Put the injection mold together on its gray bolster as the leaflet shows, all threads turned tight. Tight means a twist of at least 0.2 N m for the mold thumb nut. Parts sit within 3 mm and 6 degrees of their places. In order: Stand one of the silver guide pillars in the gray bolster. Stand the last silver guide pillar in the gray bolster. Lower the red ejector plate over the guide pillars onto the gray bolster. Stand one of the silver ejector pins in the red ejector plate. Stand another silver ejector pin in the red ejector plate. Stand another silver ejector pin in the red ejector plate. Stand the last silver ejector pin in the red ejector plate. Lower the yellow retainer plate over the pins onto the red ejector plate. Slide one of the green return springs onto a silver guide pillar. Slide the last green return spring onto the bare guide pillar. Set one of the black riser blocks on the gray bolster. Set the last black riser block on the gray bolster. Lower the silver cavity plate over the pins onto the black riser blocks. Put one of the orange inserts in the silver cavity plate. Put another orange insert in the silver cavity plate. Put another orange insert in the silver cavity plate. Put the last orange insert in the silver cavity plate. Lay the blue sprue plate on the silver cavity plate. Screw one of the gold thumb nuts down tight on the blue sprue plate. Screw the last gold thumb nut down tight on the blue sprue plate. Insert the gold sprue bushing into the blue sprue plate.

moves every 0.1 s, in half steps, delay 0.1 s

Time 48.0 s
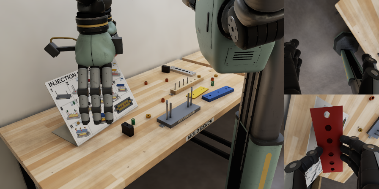C527 R462585531502600500597499477036t500472645i523525647m500526647r477526647e518496574 L480563364501600501498499600126t500576645i523426647m500426647r477426647e549469336

R565490419500472500500e493476480
R566490423498474499500e489484478
R554492440498480499500e490486481
R538494459498486499500 L502498501
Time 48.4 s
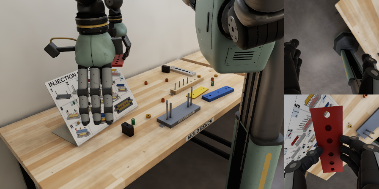C527 R475583513501600501600499496036t500472645i523525647m500526647r477526647e517491570 L480563364501600501498499600126t500576645i523426647m500426647r477426647e549469336

R519496480
hold
hold
hold
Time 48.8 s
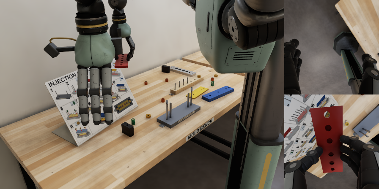C527 R479583509502600500600498501036t500472645i523525647m500526647r477526647e516489568 L480563364501600501498499600126t500576645i523426647m500426647r477426647e548469336

hold
hold
hold
R504498501
hold
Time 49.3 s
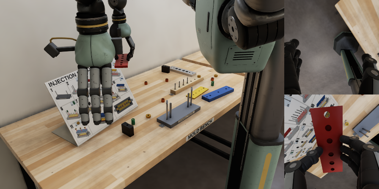C527 R479583509502600500600498501036t500472645i523525647m500526647r477526647e516489568 L480563364501600501498499600126t500576645i523426647m500426647r477426647e548469336

hold
R504496501500498500500
hold
B500501497
B499505490
